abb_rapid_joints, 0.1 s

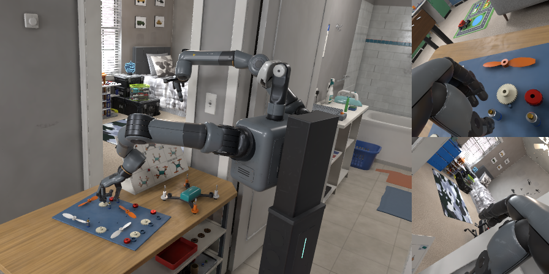R joints 142 21 -133 58 -75 70 -110, 685 -26 470, 24 -36 -90, 86 -36 37, 96, tips 17 -13 122, 29 106 123, 6 107 125, -18 107 121. L joints 78 79 -105 92 -125 62 -69, 545 427 60, 1 1 -100, -47 -89 -2, 26, tips 17 -25 123, 25 -68 125, 6 -68 124, -13 -41 66. Torso joints 634. Base. Camera -689 1024 828, 70 -64 -32, -65 -75 8
T_ROB_R: MoveAbsJ [141.5,21.4,-133.5,58.2,-75.5,70.4,-110.1], vmax, fine, tool0;
T_ROB_R: g_MoveTo 96.0;
T_ROB_R: Set_thumb [16.9,-12.7,121.9];
T_ROB_R: Set_index [29.1,106.0,123.5];
T_ROB_R: Set_middle [5.6,107.0,124.6];
T_ROB_R: Set_ring [-18.0,106.8,121.1];
T_ROB_L: MoveAbsJ [77.8,79.0,-105.2,92.5,-124.6,61.8,-69.4], vmax, fine, tool0;
T_ROB_L: g_MoveTo 26.1;
T_ROB_L: Set_thumb [17.1,-25.5,123.2];
T_ROB_L: Set_index [25.4,-67.7,124.7];
T_ROB_L: Set_middle [5.6,-68.4,124.2];
T_ROB_L: Set_ring [-13.1,-40.5,66.3];
Set_torso [633.7];
Set_base [0.0,0.0,0.0];

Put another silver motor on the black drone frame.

T_ROB_R: Set_thumb [16.8,-12.7,121.9];
T_ROB_R: Set_index [29.1,105.9,123.5];
T_ROB_L: MoveAbsJ [76.7,77.5,-105.2,91.0,-125.1,61.1,-68.6], vmax, fine, tool0;
T_ROB_L: g_MoveTo 26.2;
T_ROB_L: Set_thumb [17.1,-24.6,123.3];
T_ROB_L: Set_index [25.6,-68.2,124.4];
T_ROB_L: Set_middle [5.6,-68.5,124.3];
T_ROB_L: Set_ring [-13.3,-40.0,65.7];
